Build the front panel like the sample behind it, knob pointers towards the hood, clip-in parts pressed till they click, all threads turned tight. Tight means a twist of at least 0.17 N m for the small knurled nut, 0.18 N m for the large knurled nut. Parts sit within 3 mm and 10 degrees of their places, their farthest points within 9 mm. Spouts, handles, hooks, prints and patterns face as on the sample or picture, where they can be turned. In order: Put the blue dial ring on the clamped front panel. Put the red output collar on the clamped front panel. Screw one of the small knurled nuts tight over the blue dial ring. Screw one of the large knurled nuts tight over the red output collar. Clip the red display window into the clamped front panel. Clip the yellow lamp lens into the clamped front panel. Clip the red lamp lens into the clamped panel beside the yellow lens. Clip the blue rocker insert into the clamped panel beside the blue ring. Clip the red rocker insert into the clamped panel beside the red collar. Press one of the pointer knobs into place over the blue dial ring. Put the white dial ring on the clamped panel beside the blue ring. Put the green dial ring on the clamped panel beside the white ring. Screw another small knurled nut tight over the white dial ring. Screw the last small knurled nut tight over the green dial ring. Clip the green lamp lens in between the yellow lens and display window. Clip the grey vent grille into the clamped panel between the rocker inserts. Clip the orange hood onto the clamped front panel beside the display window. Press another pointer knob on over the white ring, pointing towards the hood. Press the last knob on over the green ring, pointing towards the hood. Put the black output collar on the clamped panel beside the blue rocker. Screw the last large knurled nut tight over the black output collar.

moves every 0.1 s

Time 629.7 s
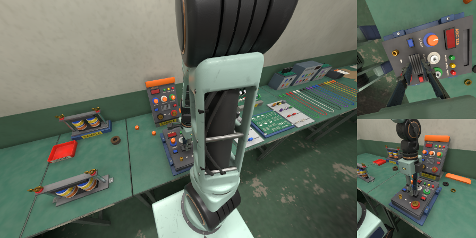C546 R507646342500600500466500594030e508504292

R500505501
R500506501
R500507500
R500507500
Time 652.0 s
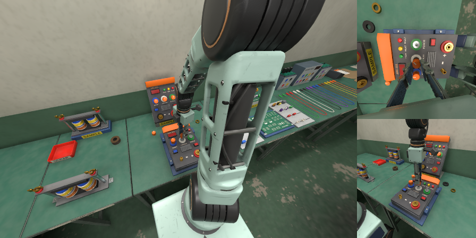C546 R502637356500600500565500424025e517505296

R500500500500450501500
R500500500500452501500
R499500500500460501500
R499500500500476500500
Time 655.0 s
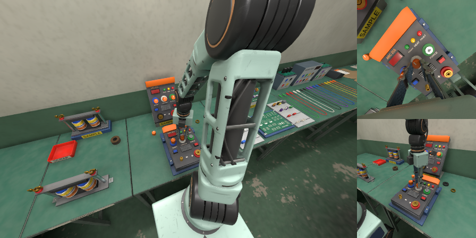C546 R502643356500600500598500482025e519507301

R500498501
hold
hold
R500498500500500500512
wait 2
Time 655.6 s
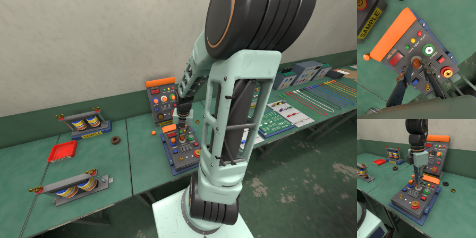C546 R502642356500600500598500483035e519507301

hold
hold
hold
R499492501500501500500
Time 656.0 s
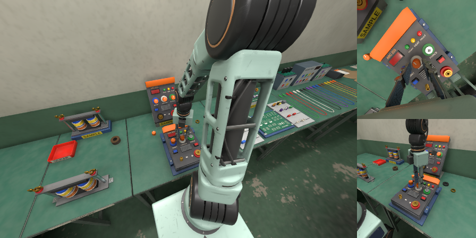C546 R502642356500600500598500482037e519507301

R496484502500503500500
R485481507500509500500
R473483512500516500500
R465489516500519500500
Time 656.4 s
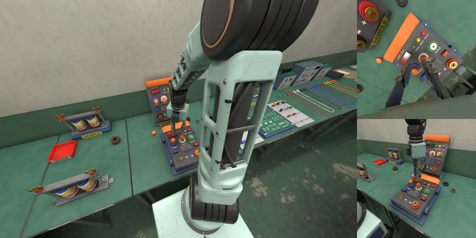C546 R494634360500600501594500465037e517506298

R463495517500519500505
R463499517499518500500
R463502517500518500500
R462506518500519500500e480511521
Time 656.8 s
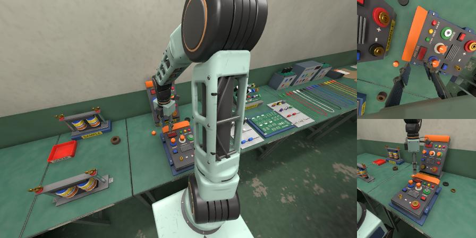C546 R477634368500600500580500440042e511509306

R463509517500519500500
R464512517501518500500
R466515516501518500500
R468521514501519500500
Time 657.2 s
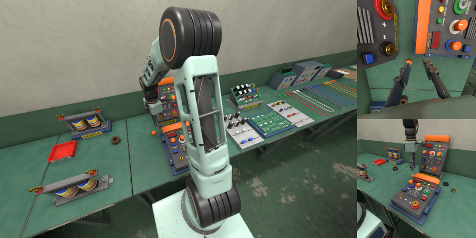C546 R463638374501600499563499422042e501516316

R472526513501519500500
R479530510501518501500
R486532506501516501500
R494525503500510500500
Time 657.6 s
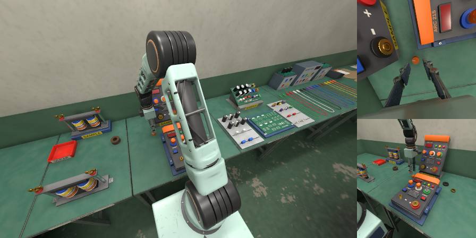C546 R453653379501600499538499408042e492525325

R497515501500505500500
R500507500
hold
R500500500
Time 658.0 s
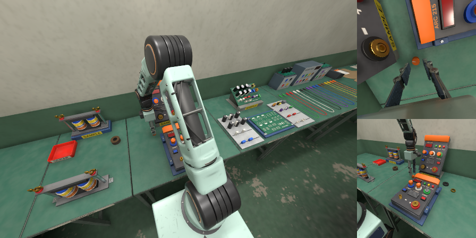C546 R453655379500600500535499406042e490527327

hold
hold
hold
R501506501
R501513502
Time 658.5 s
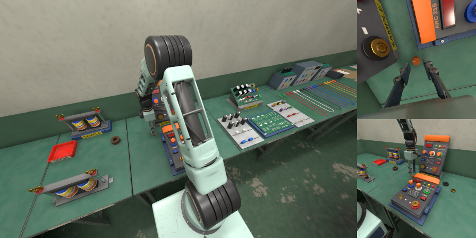C546 R453656379500600500536500407042e490527327

R501514502
R500511501
R500507500
hold
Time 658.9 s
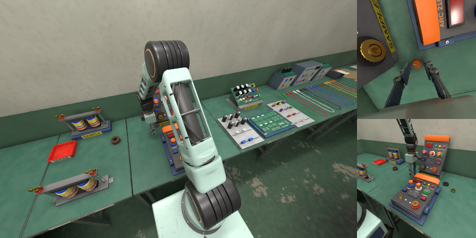C546 R453661380500600500536499407042e489530329

hold
hold
R500500500500500500470
hold
hold
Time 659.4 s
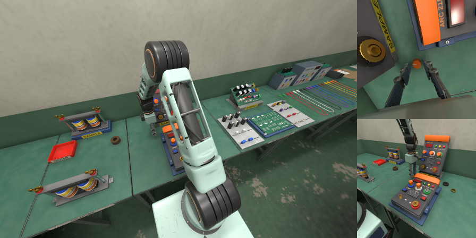C546 R453661380500600500536500407036e489530329

hold
hold
hold
hold
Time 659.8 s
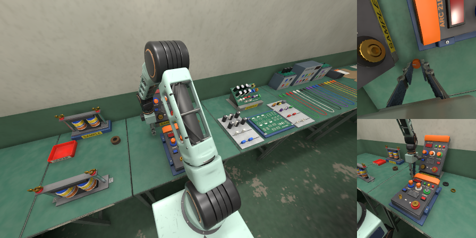C546 R453661380500600500536500407025e489530329

hold
R500495498
R500488496
R501478489500498500500
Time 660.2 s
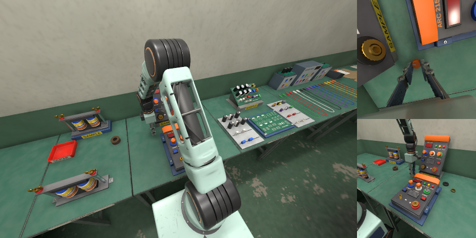C546 R453659379500600500536500407025e490528328

R504469477500495500500
R513464470500494500500
R524465471500493500500
R534470476499493500500
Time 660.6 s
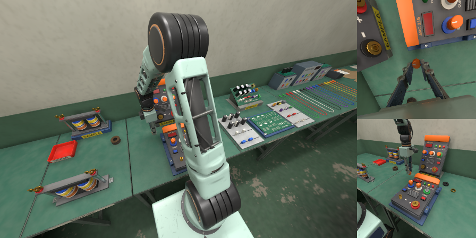C546 R459644367500600501544501410025e497516315

R542475480498493500500
R546479485498493500500
R550483489499493499500
R553486492500493499500
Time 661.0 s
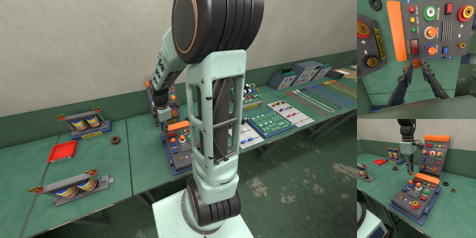C546 R479635360500600500553500415025e509507301

R552490494500493500500
R553494497499494500500
R554498500499494499500
R550503503500493499500
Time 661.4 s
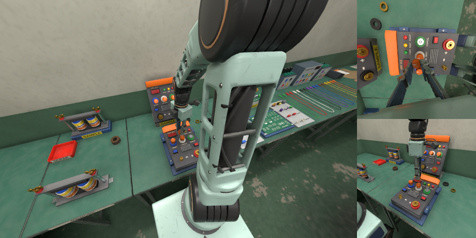C546 R502632359499600500561500421025e516504294

R542508506500494499500
R529511506500496499500
R515512505500498499500
R505509502
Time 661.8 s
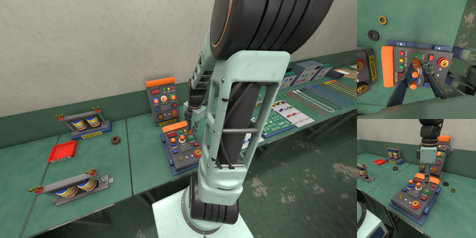C546 R516636361500600500566500425025e519506298

R501504501
hold
hold
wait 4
R500502501500499500500
